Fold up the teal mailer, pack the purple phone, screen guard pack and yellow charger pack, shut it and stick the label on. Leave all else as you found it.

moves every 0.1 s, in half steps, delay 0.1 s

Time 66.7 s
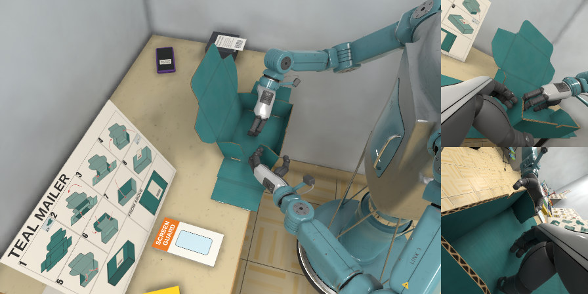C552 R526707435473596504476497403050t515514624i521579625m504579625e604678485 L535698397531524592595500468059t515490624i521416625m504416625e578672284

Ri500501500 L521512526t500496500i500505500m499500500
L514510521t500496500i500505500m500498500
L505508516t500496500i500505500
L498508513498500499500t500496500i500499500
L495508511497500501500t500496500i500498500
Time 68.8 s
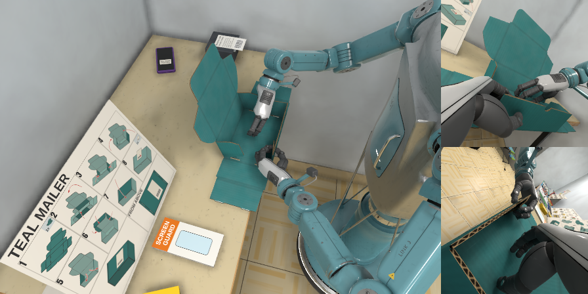C552 R525707435473596504475497403050t515514624i521579626m504579625e604678485 L539701404531526592595500468007t517455619i520435623m504431622e572672288

Lt501483493i500516495
Lt501493497i500507498m500499500
Lt500500499i499499500m500496500
Ri500499500 Lt500501499i499498500m500495500
Lt500501499i500498500m500495501
Rt503500500 Lt500501499i500498499m500496500
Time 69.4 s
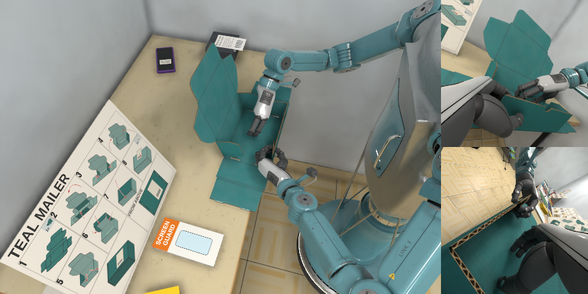C552 R525707435473596504475497403050t515515624i521580625m504579625e604678485 L539701404531526592595500468009t517457620i520434624m504432622e572672288

Lt500505500i500495500m500495500
Ri500499501 L499502502t499522503i500486501m500488502
Lt499535504i501477502m500483503
Rt504500501 Lt499541502i501471499m500479502
Rt504501501 Lt500528501i501476499m500480501
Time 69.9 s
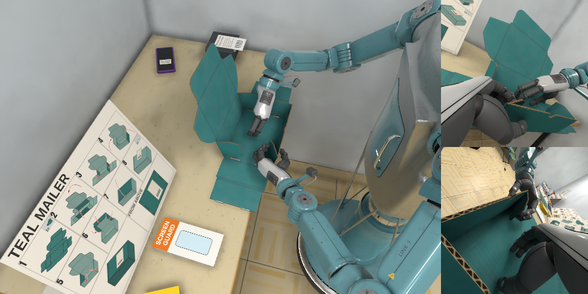C552 R525707434473596504476497403050t515514624i521579625m504579625e604678485 L539701404531526592595500468042t516476623i520420625m504419624e572672288

Lt500519500i500487500m500482500
Lt500511500
Lt500508499i500498500
hold
hold
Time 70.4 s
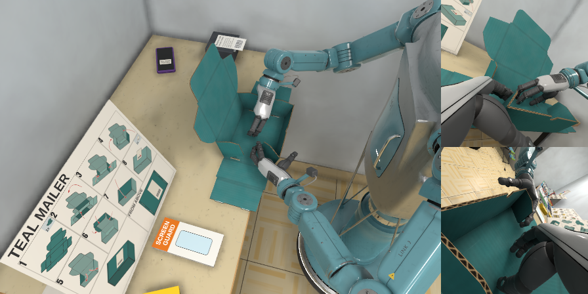C552 R526707435473596504476497403050t515514624i521579626m504579625e604678485 L539701404531526592595500468096t515511624i521396625m504394625e572672288

hold
L493500501
L488498501
L485496499
L484496496
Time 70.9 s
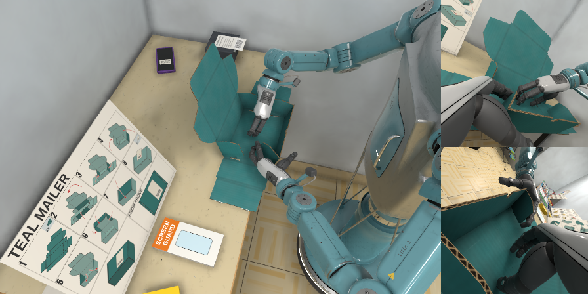C552 R526707435473596504476497403050t515514624i521579626m504579625e604678485 L538701404531526592595500468096t515512623i521394624m504394625e572672288

L483496494
Ri500500499 L484498492
L484502487
L486502484
L485500481
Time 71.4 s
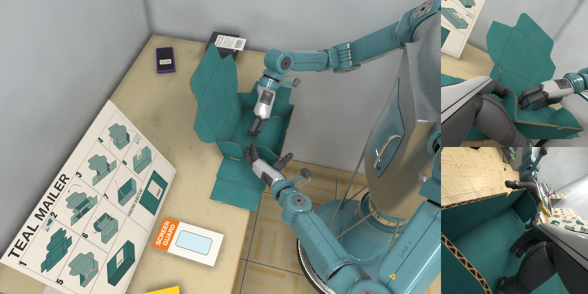C552 R526707435473596504475497403050t515514624i521579625m504579625e604678485 L534700402531526592595500468096t515512623i521394624m504394625e572672288

L485500477
Ri500500501 L482500469e520498487
L479500461e521496486
L477498453e522496482
L479498447502500501500e528498480
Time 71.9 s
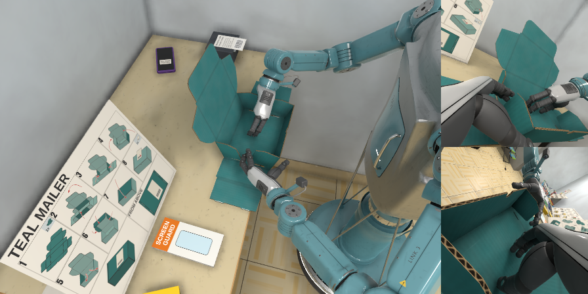C552 R526707435473596504476497403050t515514624i521579625m504579625e604677485 L530700395531526592595500468096t515512623i521394624m504394625e577672285

Ri500501500 L494504441508494511500e570522490
L512512435517484524500e623554512
L523522427521476533500
L528530418522470540500
L530538412520466546500
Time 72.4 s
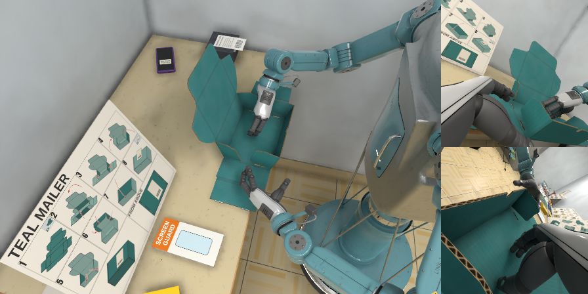C552 R526707435473596504476497403050t515514624i521579625m504579625e604678485 L530701378518520596596517478096t515512623i521394624m504394625e599680286

L535544412514464547500e607532585
Rt505500501i500502500 L533548420510464547500e570522575
L529554428503466548500
L526562439494468548500
L521566454482472549500
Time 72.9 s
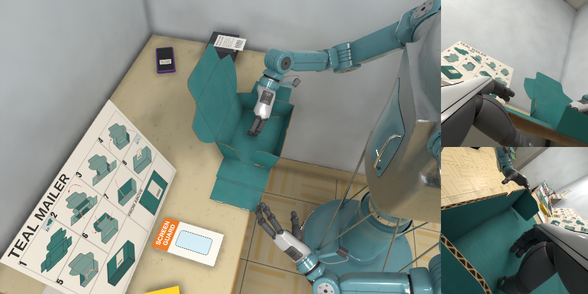C552 R526707435473596504475497403050t515514625i521580625m504579625e604677485 L537712356481510598581557510096t515512623i521394624m504394625e625689306

L514566471473476549500
L504562491464484549500
Ri500500501 L493556510457494546500
L482548527451504540500
L476540539448510537500e453502492
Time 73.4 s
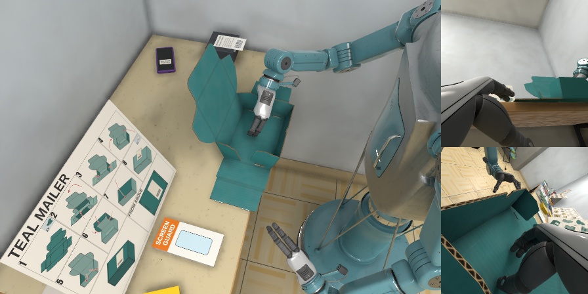C552 R526707435473596505475498403050t515515625i521580625m504579625e604677485 L539728348457519588546589503096t515512623i521394624m504394625e617693315

L472532551449516535500e456500489
Rt505500500i500500499 L472522547456518530500
L482512527474512516500
hold
hold
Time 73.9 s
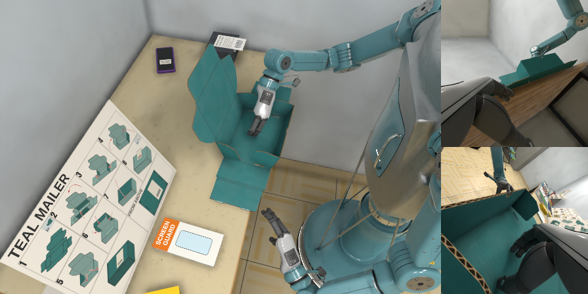C552 R525707435473596504476497403050t515515624i521580625m504579625e604677485 L534736358458540582518592464096t515512623i521394624m504394625e607693314

hold
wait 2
Rt504500500 L501502503
Ri500499500
hold
L498500499
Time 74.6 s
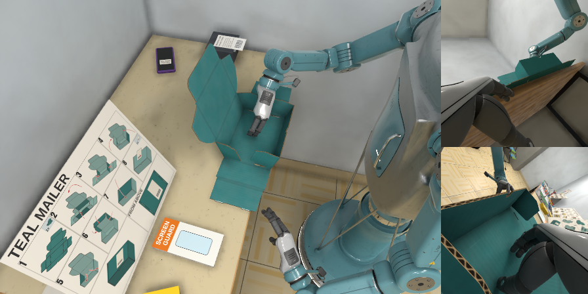C552 R525707435473596504476498403050t515514624i521580625m504579625e604677485 L534736358459541581518591463096t515512623i521394624m504394625e607693314

Ri501499501
L489500504
L464498513500498500500
L450480515
L464442504500502500500
Rt504501501 L482412496500506500500
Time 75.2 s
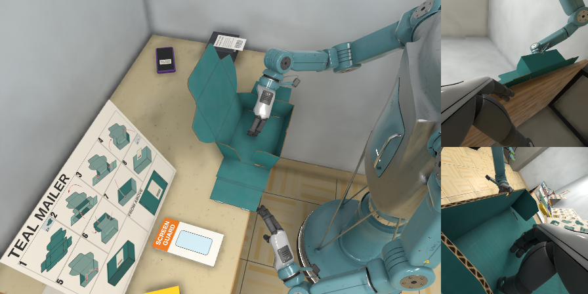C552 R525707435473596503476496403050t515514624i521579626m504579625e604677485 L528734360458540581518591464096t515512623i521394624m504394625e603694315

L484402501500514500500m499498500e516490459
L482402513495522497500e494484450
L491400522482526491500e487476436
Ri500500499 L497402528468524488500m500498500e481464421
L487414531456514485500i500498499
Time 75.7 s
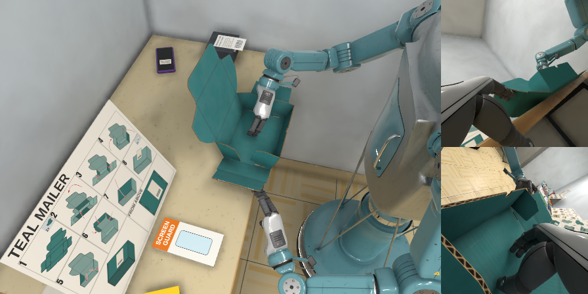C552 R525707435473596504475497403050t516514624i521579626m504579625e604677485 L525710362472547584515588455096t515512623i521396625m504394625e606690303

L477428538452502485500i500497499m501500500
L482440545453490486500m500501500
L494448548460482487500i500495498
L513458551473476487500
L528466552484472487500i500497499e489506508
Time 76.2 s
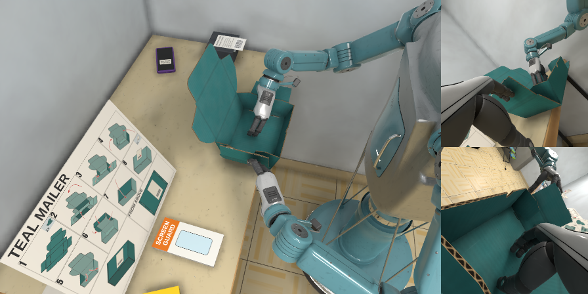C552 R525707435473596505475498403050t515514624i521579625m504579625e604677485 L522692371481580557526560424096t515512623i521395624m504394625e591675282

Ri500500501 L522476540491474491500e511536537
L506488519496484496500i501495498
L498498504499494497500
hold
Ri500501500
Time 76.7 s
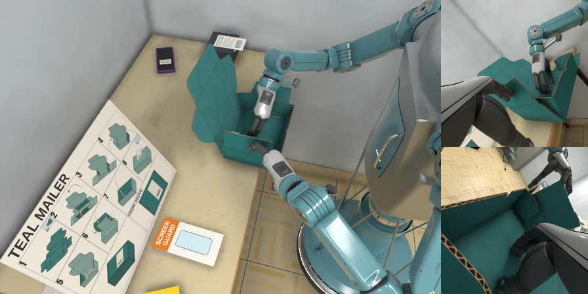C552 R525707435473596504476497403050t515514624i521579626m504579625e604677485 L527687379478586546542551425096t515512623i521394624m504394625e591678285

Li501497499
Rt501505500i500494500m500495500 L491510491503508504500
Ri500495500 L482524469508518506500
Rt500505500 L470534449512524508500e492458458
Ri500494500m500497500 L466538443517522511500i501500500e515500496
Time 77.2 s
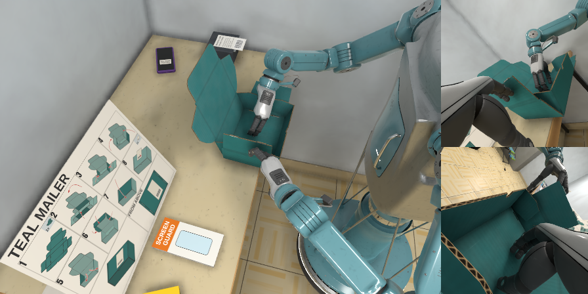C552 R526707435473596504475497403047t515514624i521578626m504575625e604677485 L525690374479583551534555424096t515512623i521392623m504394625e590673281

L475552447527514513500i501501500e548548538
Rt501501500 L487568451535506515500
R500524504499500497500t502512498i500491498m500497499 L492576458538506514500i500501500
Rt503528494i500482496m500492498 L491574469535506511500
Rt505542487i500473492m500488496 L492566480529504510500i499501501
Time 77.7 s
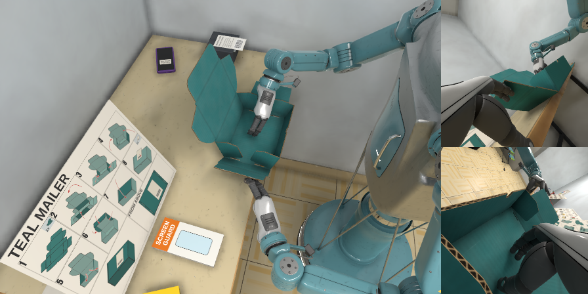C552 R526707435473596504475497403044t514515624i521576625m504572624e604678485 L520705362476563574519578440096t515512623i522393623m504394625e599683290

R500516500t505539487i500476493m500489497 L492554489519502507500
R502496505t499486504i501506502m500505502 L496528496
R499462506501502498500i501518506m500510504 L499508502
R489426508501506498500t498475508i500515504
R488442505 L502502501501500498500
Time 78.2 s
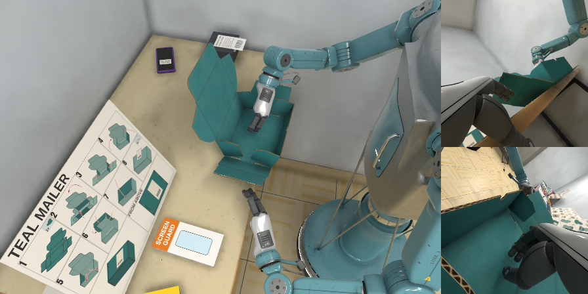C552 R525703435474597504474497403027t515528623i521571625m504570625e603677485 L518713360475553581515585449096t515512623i521394624m504394625e597688300

R495478502500502500500i500500499
Ri500499500
L500500500
R497490501
R491466504500502500500 L499500502
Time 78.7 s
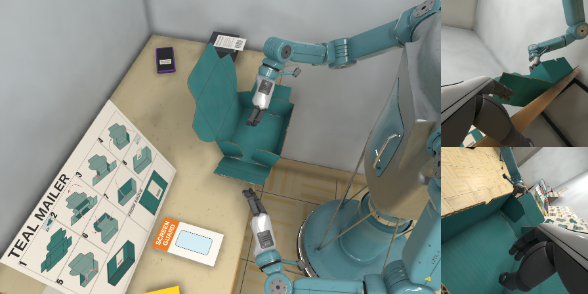C552 R524697436474597504473497404036t515521625i521572625m504572626e600674486 L518713360475553581516585450096t515512623i521394624m504394625e597688300

R486436515502506501500
R482408531503508499500
R478390549502510496500
R479386564500508496500
R483394574500508496500
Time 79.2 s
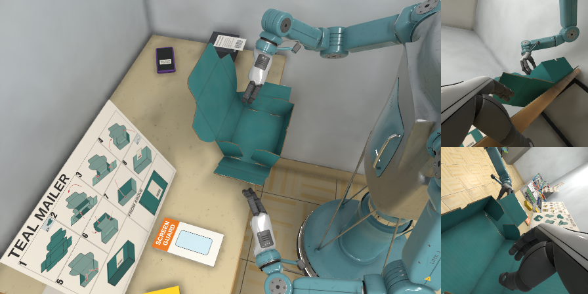C552 R520676444476597507467499406036t515521625i521572625m504572626e593666489 L518713360475553581516585450096t515512623i521394624m504394625e597688300

R487402585501506494500
R489414597500506491500
R493428608497504487500
R501470592495502484500
R513538551492498480500
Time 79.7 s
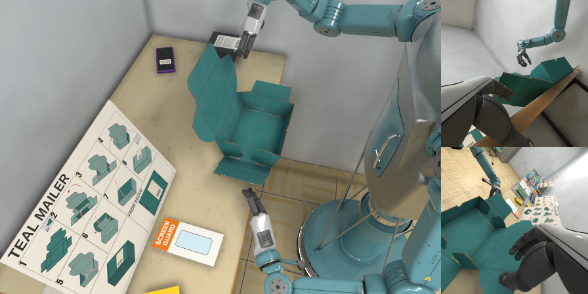C552 R517653469484599506462500407036t515521625i521572625m504572626e587648497 L518713360475553581516585450096t515512623i521394624m504394625e597688300

R517592502493496479500
R517614462496496482500
R516612436496496487500
R516608423496494489500
R512586436497496492500
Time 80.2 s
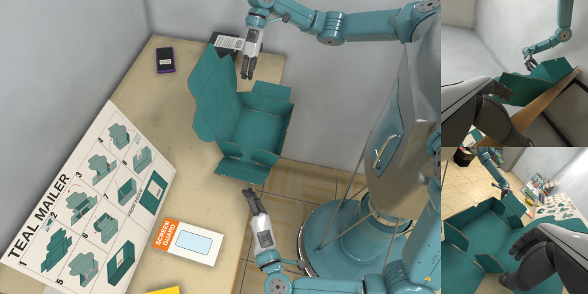C552 R522677463500600500466500406036t515521625i521572625m504572626e591656496 L518713360475553581516585449096t515512623i521394624m504394625e597688300

R504546464
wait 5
L501500498
hold
R500498500
hold
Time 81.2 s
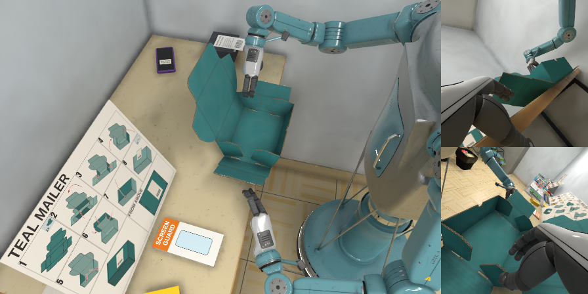C552 R523686456502600499467500406036t515521625i521572625m504572626e592662492 L518713360475553581516585449096t515512623i521394624m504394625e597688300

hold
hold
R497500501 L497500501 B499500500
R493502501 L492500503 B496500500
R487500503 L487500503 B493500500
R482500504 L484500505 B491500500
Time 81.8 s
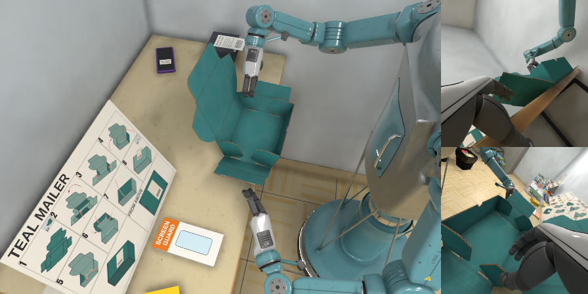C552 R523686456502600499467500406036t515521625i521572625m504572626e592662491 L518713360475553581516585449096t515512623i521394624m504394625e597688300

R479500507 L479500507 B489500500
R474500507 L474500507 B487500500
R472498506 L472498506 B486500500
R472498506 L472500506 B486500500
R471500508 L471500508 B486500500
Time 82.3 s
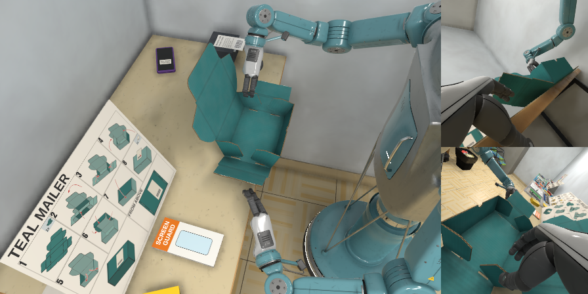C552 R523686456502600499467500406036t515521625i521572625m504572626e594659488 L518713360475553581516585450096t515512623i521394624m504394625e597688301

R471500508 L471500508 B486500500
R474500507500500500500 L474500507 B487500500
R478500504 L478500504 B489500500
R482500504 L480500504 B491500500
R487502504 L485500504 B493500500
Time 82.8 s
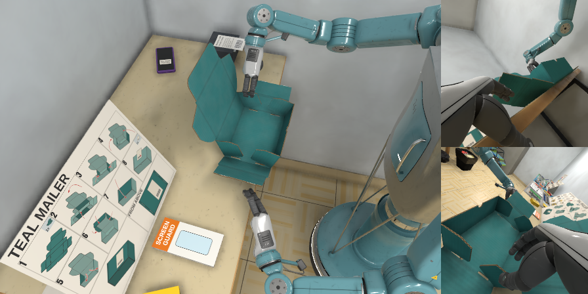C552 R523686456503600499467500406036t515521625i521572625m504572626e595654483 L518713360475553581516585450096t515512623i521394624m504394625e597688302

R492500503 B496500500
L497500501
hold
hold
hold
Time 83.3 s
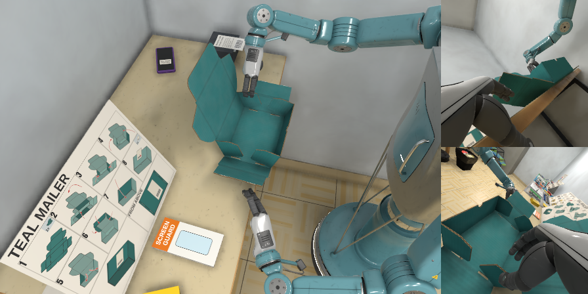C552 R523686456503600499467500406036t515521625i521572625m504572626e595653481 L518713360475553581516585449096t515512623i521394624m504394625e597687303

R502516501t500502500i500499500m500498500
R501534503501500503500t500506500i500495500m500494500
R503542504
R503538504501498503500t500506500i500495500m500494500
R502524501t500505500i500494500m500494500
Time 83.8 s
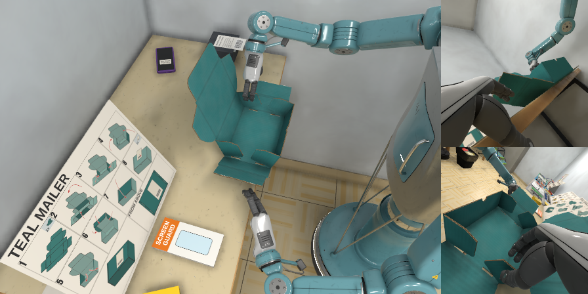C552 R524692457501600500467500405026t515526625i521568626m504567626e597655481 L518713360475553581516585449096t515512623i521394624m504394625e597687303

Rt500505500i500495500m500494500
Rt500505500i500494500m500494500
R500500500t500505500i500494500m500494500
Rt500505500i500494500m500494500
Rt500505500i500494500m500494500
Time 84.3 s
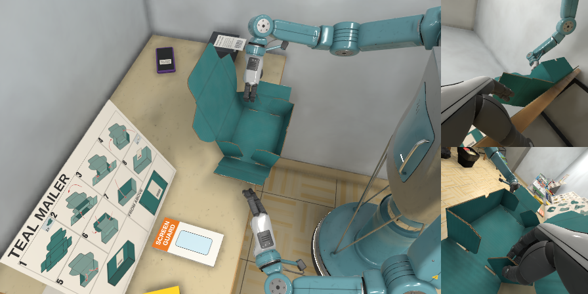C552 R524694457501600500468500405010t515534625i521560626m504558626e597656481 L518713360475553581516585449096t515512623i521394624m504394625e597687303

Rt500505500i500494500m500494500
R501500498501502503500t500506500i500494500
R504504493503514508500t500506499i500495499m500497499
R509508487504524515500t501514495i499491496m500495497
R512510486504530515500t503528487i498482491m501490494
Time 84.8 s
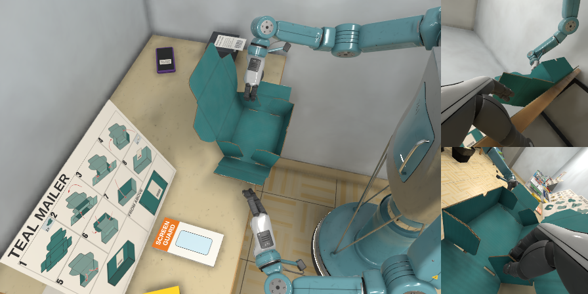C552 R524695456497600501462500408000t515538625i521553626m504552626e599659482 L518713360475553581516585449096t515512623i521394624m504394625e597687303

R510510485501530512500t505538478i498476486m501486492
R505508485497530505500
R504510484496530500500t505537479i496476487m500485492
R503512486495532493500
R501512489494530486500
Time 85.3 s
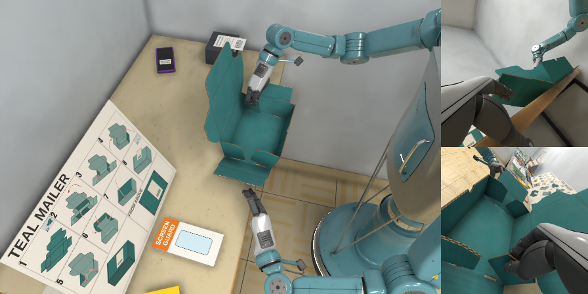C552 R526697452491600503438497422000t516541624i521552625m506552625e609668484 L518713360475553581516585450096t515512623i521394624m504394625e597687303

R498516495493518479500
R496518498491506473500
R496522503490502470500i498474486
R497524505491500473500
R499520506494500481500
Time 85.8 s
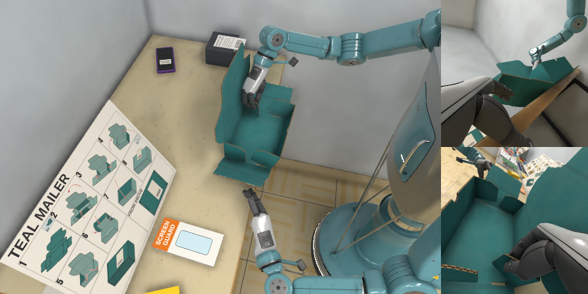C552 R525699450510599496430504429000t516541624i521552626m505551625e605666481 L518713360475553581516585450096t515512623i521394624m504394625e597687303

hold
hold
L504478509496502498500
L512454517490502497500
L511438523477500493500
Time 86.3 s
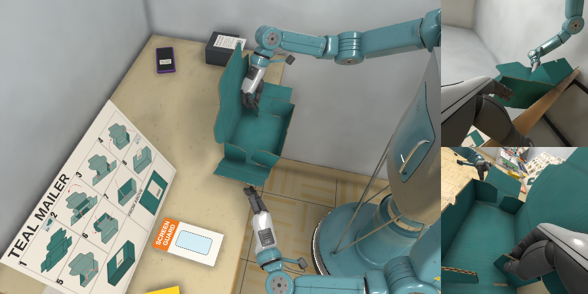C552 R525699450514599494430506429000t516540624i521552625m505551625e602664479 L519710361476555580516584448096t515512623i521394624m504394625e598687302

L505432530465498489500
L502426537460496487500
L504428545458494486500
L516440553469488487500
Rm500487494 L527454558479482489500
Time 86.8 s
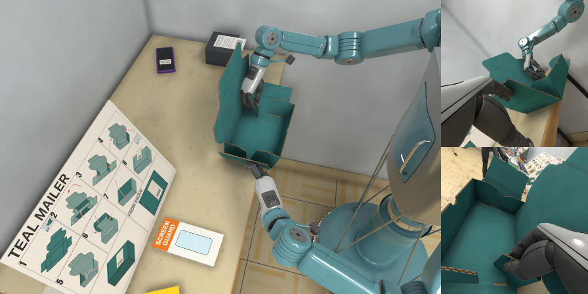C552 R525699450514599494430506429000t516540624i521552625m505551625e602664479 L522693369481580557526560424096t515512623i521395624m504394625e595678286

L534468566487476489500
L535476569493470492500
Rm503489494 L536484572496464491500i501498500
L535492569498460490500
L529502563504458493500
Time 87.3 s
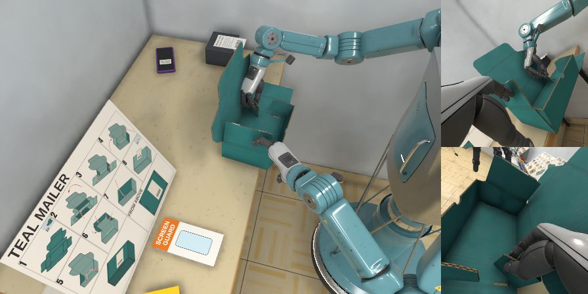C552 R525699450514599494430506429000t516540624i520552625m502550625e602664479 L531686386475587543550550429096t515512623i521395624m504394625e593679290

R502516505500500496500 L524512555505462498500
L518518540505474503500
L511524528504486504500i502497499
L505530521507494508500
L502532519508498511500
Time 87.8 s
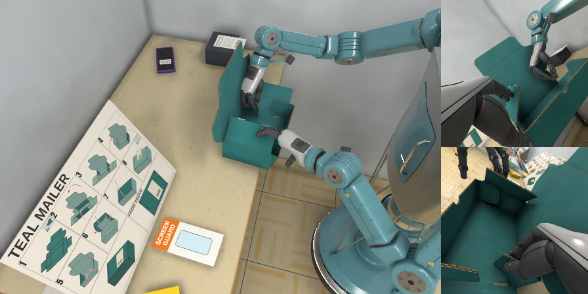C552 R525699450515599494430506429000t516540624i520552625m503550625e602664479 L536689397464584541565554447096t515512623i520394624m504394625e607693311

L501524512504500509500
hold
Rt504537479m502488494 Li502500500
Li502501500
Lt501494502
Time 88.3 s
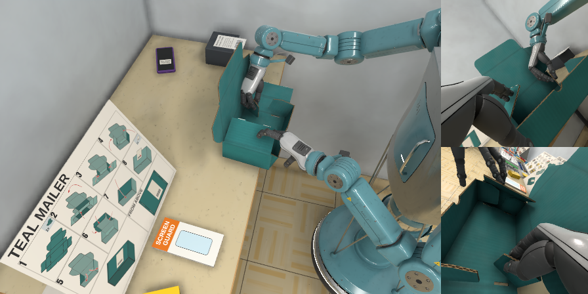C552 R525699450515599494430506429000t516540624i520552625m505551625e602664479 L536692399459580544562560449096t515512623i521393624m504394625e613694312

Lt503485502
Lt504473503
L497506501t504469502
Lt503470499
hold
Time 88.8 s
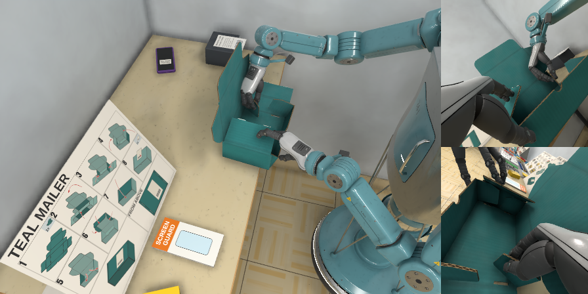C552 R525699451515599495430506429000t517540624i521552625m507551625e602664479 L536692399459580544562560449075t519484627i522394624m504394625e613694312

Lt502479496
Lt502479494
Lt502482494
Lt500489496
Lt499498498
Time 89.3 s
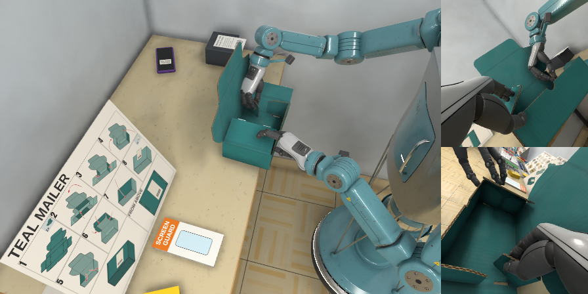C552 R525699451515599495430506429000t517540624i521552625m507551625e602664479 L536692399460580544562559449047t522456621i522394624m504394625e613694312

Lt497507500
hold
Lt496513505i500502501
L499504502t497508504
L493510505496502498500
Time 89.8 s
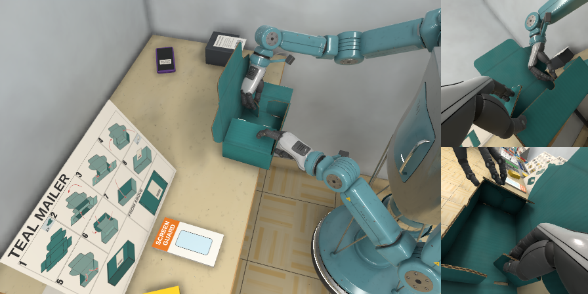C552 R525699451515599495430506429000t517540624i521552625m507551625e602664479 L536692399460580544562559449056t519465623i522395624m504394625e613694312

L489516508495504497500
R501516503i498475486m498487493 L492520507493502496500t500499500
L499522506491498496500t500495499
L499520506487498494500t501493498
Rm501489495 L497518505487498491500
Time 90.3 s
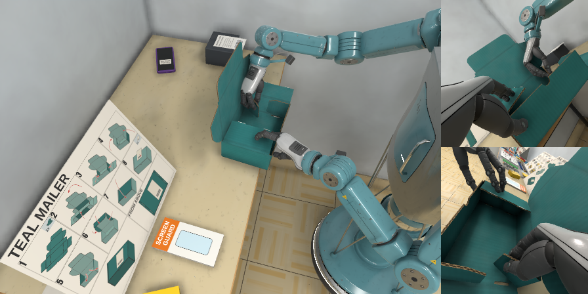C552 R525699450515599494430506429000t516540624i521552625m503550625e602664479 L536696400462583540563555445057t518466624i523395624m504394625e611694313

L495514506482496487500t500497498
Rm503491496 L495512506479496485500t499500499e467498526
L494508504485498490500t500499499e470496514
L496506500e487498504
Rt503537479m500488494 Lt500498499e497500501
